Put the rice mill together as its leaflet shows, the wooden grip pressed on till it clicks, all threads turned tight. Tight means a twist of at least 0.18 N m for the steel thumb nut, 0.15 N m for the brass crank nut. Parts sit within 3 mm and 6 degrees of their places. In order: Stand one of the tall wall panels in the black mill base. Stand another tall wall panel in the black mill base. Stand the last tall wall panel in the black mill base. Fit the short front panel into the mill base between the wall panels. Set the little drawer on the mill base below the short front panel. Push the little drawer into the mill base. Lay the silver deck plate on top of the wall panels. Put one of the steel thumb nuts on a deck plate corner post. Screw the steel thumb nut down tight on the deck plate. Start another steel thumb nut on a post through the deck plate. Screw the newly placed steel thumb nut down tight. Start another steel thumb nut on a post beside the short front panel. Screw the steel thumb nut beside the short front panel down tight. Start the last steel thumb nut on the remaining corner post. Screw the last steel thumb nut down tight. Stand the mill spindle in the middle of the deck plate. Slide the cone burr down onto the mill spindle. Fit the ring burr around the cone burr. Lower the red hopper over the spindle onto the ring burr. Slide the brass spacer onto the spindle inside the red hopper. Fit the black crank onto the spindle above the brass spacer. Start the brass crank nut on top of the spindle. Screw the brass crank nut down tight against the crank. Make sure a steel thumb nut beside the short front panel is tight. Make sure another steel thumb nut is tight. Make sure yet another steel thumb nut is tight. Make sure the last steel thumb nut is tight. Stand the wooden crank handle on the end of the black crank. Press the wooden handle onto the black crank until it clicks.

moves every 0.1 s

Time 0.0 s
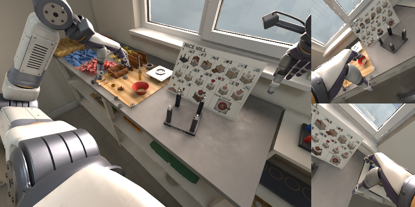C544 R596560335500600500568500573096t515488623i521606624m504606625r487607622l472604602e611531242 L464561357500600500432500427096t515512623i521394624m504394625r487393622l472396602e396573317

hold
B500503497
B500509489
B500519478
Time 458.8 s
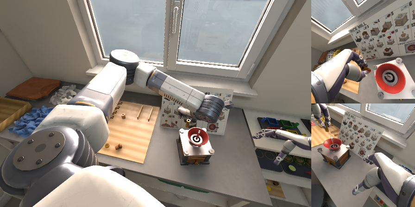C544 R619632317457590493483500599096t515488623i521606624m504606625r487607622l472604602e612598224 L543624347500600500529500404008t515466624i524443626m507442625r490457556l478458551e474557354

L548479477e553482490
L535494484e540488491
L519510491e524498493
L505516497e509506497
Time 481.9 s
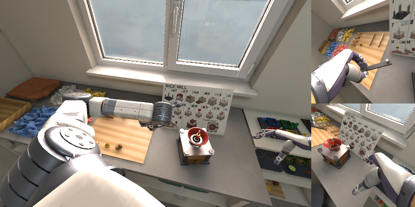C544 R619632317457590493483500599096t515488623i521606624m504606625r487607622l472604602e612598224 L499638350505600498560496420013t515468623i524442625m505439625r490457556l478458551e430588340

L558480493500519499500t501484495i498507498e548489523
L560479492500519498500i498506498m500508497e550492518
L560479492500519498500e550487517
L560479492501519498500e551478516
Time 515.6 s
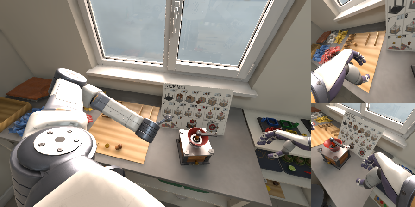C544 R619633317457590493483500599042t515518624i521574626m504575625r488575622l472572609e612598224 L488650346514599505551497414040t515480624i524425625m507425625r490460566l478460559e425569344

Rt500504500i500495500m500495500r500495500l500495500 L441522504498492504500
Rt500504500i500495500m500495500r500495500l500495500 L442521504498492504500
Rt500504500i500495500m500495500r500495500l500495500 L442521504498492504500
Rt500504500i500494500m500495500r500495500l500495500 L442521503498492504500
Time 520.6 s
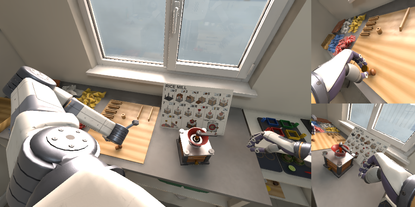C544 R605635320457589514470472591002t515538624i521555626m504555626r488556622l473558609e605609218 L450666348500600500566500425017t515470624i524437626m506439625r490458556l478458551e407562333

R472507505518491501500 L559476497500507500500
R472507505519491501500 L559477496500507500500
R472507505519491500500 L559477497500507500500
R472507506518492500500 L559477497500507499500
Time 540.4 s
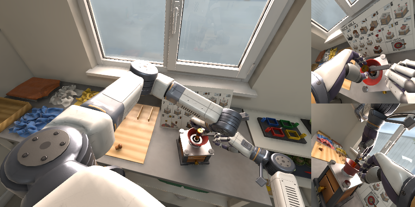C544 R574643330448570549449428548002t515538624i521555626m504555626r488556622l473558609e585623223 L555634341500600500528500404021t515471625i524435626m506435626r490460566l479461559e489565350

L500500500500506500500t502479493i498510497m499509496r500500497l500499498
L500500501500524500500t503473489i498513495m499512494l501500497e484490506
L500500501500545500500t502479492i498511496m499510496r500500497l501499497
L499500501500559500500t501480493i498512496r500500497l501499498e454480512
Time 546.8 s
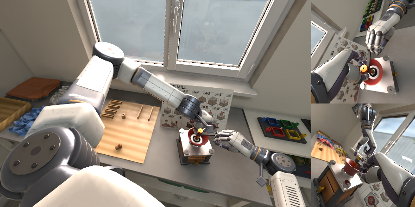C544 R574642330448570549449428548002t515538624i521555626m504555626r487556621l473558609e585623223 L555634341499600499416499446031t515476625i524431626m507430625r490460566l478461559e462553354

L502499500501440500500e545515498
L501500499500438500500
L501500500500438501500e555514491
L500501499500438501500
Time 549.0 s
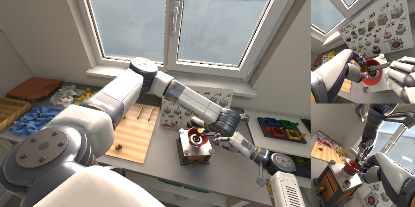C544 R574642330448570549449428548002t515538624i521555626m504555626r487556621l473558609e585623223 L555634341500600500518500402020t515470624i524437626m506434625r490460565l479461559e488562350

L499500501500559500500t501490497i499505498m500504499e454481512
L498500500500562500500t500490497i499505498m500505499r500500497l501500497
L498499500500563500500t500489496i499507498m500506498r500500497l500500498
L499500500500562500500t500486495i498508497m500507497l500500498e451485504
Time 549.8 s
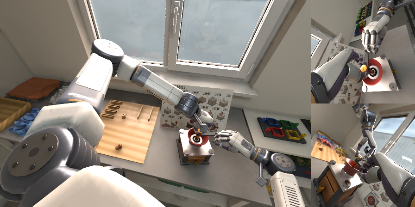C544 R574642330448570549449428547002t515538624i521555626m504555626r488555621l473558609e585623223 L555635341499600500403499476016t516468624i524438625m506435625r491460558l479460553e460549354

L501500501499526499500t500481494i498510497m500509497
L501500501500522500500t500483494i498508497m499508497r499499499l500499499e515473497
L500499501500521500500t500484495e511484498
L501499501501521500500t500487496i499507498m500507498r499499499
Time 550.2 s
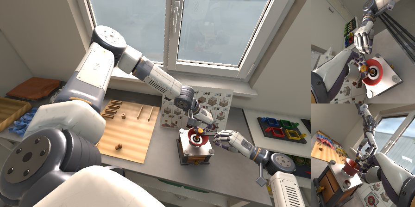C544 R574642330448570549449428548002t515538624i521555626m504555626r488555621l473558609e585623223 L555634342499600500400499507016t515468624i524438625m506435625r490459557l478458551e464540353

L501500500500524500500r500498499e491526503
L500500500500528500500i499506499m500506498
L500500500499531500500t499488496i499505499m500505498
L500500500499534500500t499489497i499504499m500504498
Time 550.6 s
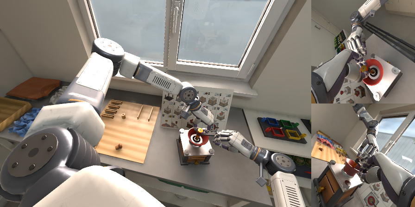C544 R574642330448570549449428548002t515538624i521555626m504555626r488555621l473558609e585623223 L555634342499600501408499540017t515469624i524438625m506436625r490457556l478458551e461551354

L501500500499541500500t499491497
L501500500500550500500m500504498e530521499
L501500500500558499500
L501500500500562499500t499489497m500505498e554510494
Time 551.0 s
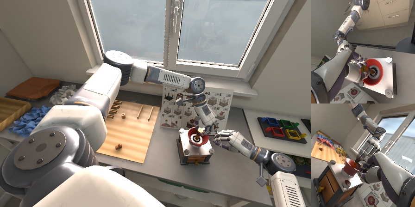C544 R574642330448570549449428548002t515538624i521555626m504555626r488555621l473558609e585623223 L555634342500600500448500586018t515469624i524438625m506435625r490457556l478458551e470559354

L502500499500563500500t500485496i499506498m500506498
L502499499500562501500t500485495e561503486
Rr499501500 L501499499501563501500t500484495i499508498m500508497
L501500499501563501500e551495481
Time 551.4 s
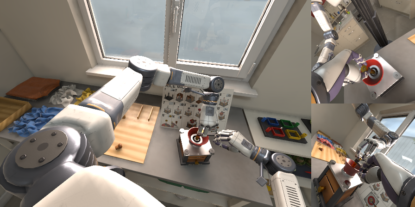C544 R574642330448570549449428548002t515538624i521555626m504555626r488556621l473558609e585623223 L555634342501600499527501596017t515469624i524438625m506435625r490457556l478458551e491562349

L501500499501563500500t499486496i499507498
L501499500501562501500t499487496i499506498m499507498
L501499500501546501500t499488497i499505498m499506498e522494489
L501499500501524501500t499489497i499504499m500505498
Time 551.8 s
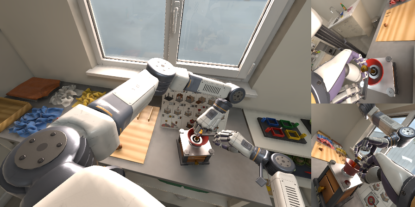C544 R574642330448570549449428547002t515538624i521555626m504555626r487556621l473558609e585623223 L555634341500600499586501551017t515469624i524438625m506436625r490457556l478458551e504560344

Rr501500501 Lt498490497
Lt498491497i499504499m500504498
Lt498492498i499504499
Lt499495499i500502499m500503499
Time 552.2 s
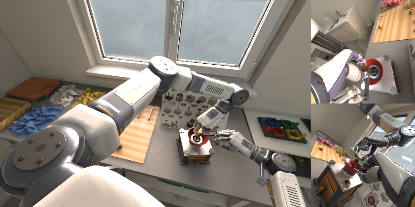C544 R574642330448570549449428548002t515538624i521555626m504555626r488556622l473558609e585623223 L556633341500600499589501545018t515469624i524438625m506435625r490457556l478458551e505559343

L500499500501499500500t500499500i500501500m500501500
Rr499500500 L500500500501492500500t500501500i500498500m500499500
L500500500501473499500t500503500i500496500m500496500e489503506
L500500500501453499500t500505500i500493500m500495500r500501501l500500501
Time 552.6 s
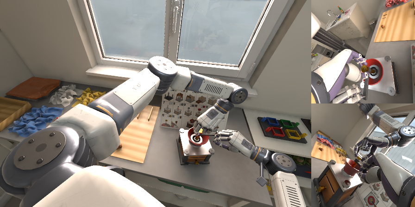C544 R574642330448570549449428548002t515538624i521555626m504555626r487556622l473558609e585623223 L556634341500600500583500556022t515471624i524436626m506434625r490457556l478458551e504560344

L499500501500442500500t500505500i499493500r500502504l501502503e468506515
L498501501499440500500t500503500i499496500m500499500r500501503l501502505
L499500501500440500500i500499500r500501506l500501504e453500517
L499499501500439500500i500501500l500501502
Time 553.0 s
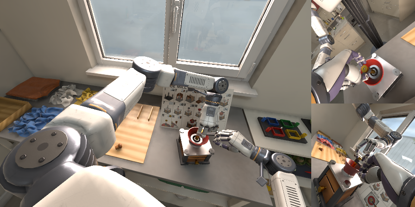C544 R574642330448570549449428548002t515538624i521555626m504555626r487556622l473558609e585623223 L556634342500600500520500598031t515476624i524429626m506430625r490459560l479460555e490562350

L499499500500439499500l500500502e445494514
L498500500500439499500r500500502
L499500500500440499500r500500502l500500502e447486507
L499500500500442499500r500500502
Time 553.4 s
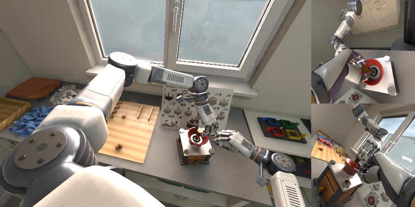C544 R574642330448570549449428548002t515538624i521555626m504555626r487556622l473558609e585623223 L555634342499600500443499582030t515476624i524430626m506430625r490459564l478460558e469559354

L500500499500449499500l500500502
L500500499501456499500r500501501l501500501
L500500499501461499500l501500501e496463499
Re499499500 L500500499500468500500
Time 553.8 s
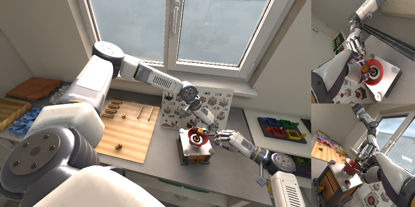C544 R574642330448570549449428548002t515538624i521555626m504555626r487556622l473558609e585623223 L555634342499600501406499535030t515476624i524430626m506430625r490460566l479461559e461550354

L500499499499473500500
L499501499499477500500e504485498
L500499499500478500500e496502500
L500500499500477500500e488523502
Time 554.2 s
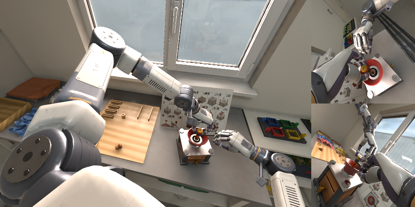C544 R574642330448570549449428547002t515538624i521555626m504555626r487556622l473558609e584623223 L555634341499600500400499503030t515476624i524430626m506430625r490460566l479461559e462542354

L500500500500470500500e482542503
L500500501500459500500e486551500
L500500502501449499500
L501500502501443499500
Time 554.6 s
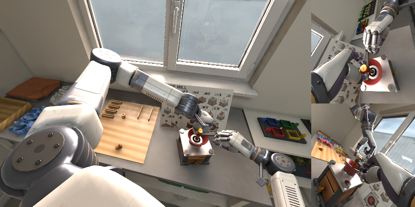C544 R574642330448570549449428548002t515538624i521555626m504555626r487556622l473558609e585623223 L555634341499600499411499455030t515476624i524430626m506430625r490460566l479461559e458558354

L502498501501450499500
L502499499501470500500
hold
hold
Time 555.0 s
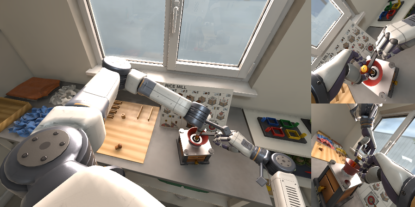C544 R574642330448570549449428548002t515538624i521555626m504555626r487556622l473558609e584623223 L555634341500600500440500420030t515476624i524430626m506430625r490460566l479461559e465563354

hold
hold
Lt500495500i500505500m500504500
L501501500500502500500m500505500
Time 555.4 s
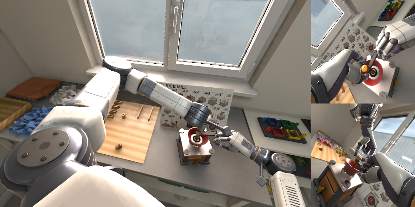C544 R574642330448570549449428548002t515538624i521555626m504555626r487556622l473558609e585623223 L555634341500600500439500420028t515475624i524431626m506431625r490460566l479461559e466563354

Lt500495500i500506500
L499500501500506500500t501496499i500503499
L499500500500523500500t502483495i499508497m500507497r500499498l500500498e483489501
L499500500500542501500t503472489i498514495m499512494r500500497
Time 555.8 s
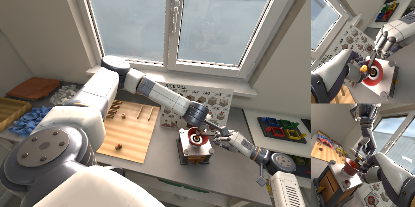C544 R574642330448570549449428548002t515538624i521555626m504555626r487556622l473558609e585623223 L555634342500600500431500428019t515470624i524436625m506436625r490460565l479461559e463562354

L500500500499550500500t503471488i498516495m499513494r500500497l501500497e476479500
L500500500499549500500i498517494r500500497e486474501
L500500500499544499500t502474490r500500497l501499498
L501499501500537499500t501476491i497514495m500511496r500500497l500500498
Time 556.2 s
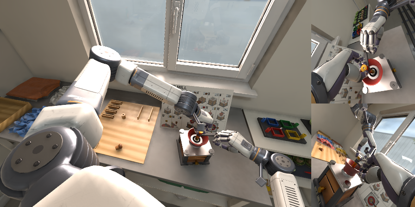C544 R574642330448570549449428547002t515538624i521555626m504555626r487556622l473558609e585623223 L555635341499600500401499483015t516467623i525437625m505437624r490460562l479460556e458553354

L501499501500531500500t500479492i496512496m500510496r500500497l500500498
L501500501500528500500t500482494i497510497m501508498l500500498
L501500501500528500500t499486495i498508497m501506498r500499497l500499498e507500500
Re500500500 L501500500500531500500t499488496i498508498m501505498l500499498
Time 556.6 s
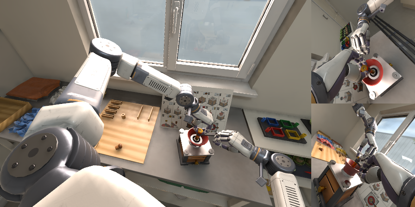C544 R574642330448570549449428548002t515538624i521555626m504555626r487556622l473558609e585623223 L555634342499600500401499517016t516468624i524437625m505437624r491460559l479460554e459549354

L501500500500535500500t499490497i498507498m500504498l500499498
L501499499499538499500t499488496i498508498m500505498r499499499
L500500500499544499500t499486496m500506498l500499499
L500500499499553500500t499485495i498509497r499499499e534521498
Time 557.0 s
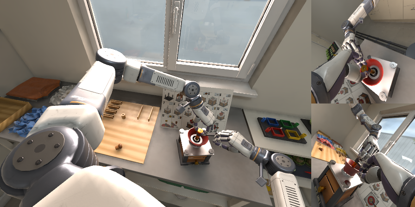C544 R574642330448570549449428548002t515538624i521555626m504555626r487556622l473558609e585623223 L555634342500600500419500559017t516468624i524437625m505437624r490459557l478459551e463558354

L501500499500559500500t499484495m501507498r500498499
Rr500501499 L502499499500561500500t499485495e555509493
L501500499500560500500t499486495
L501499499500560501500e557501486
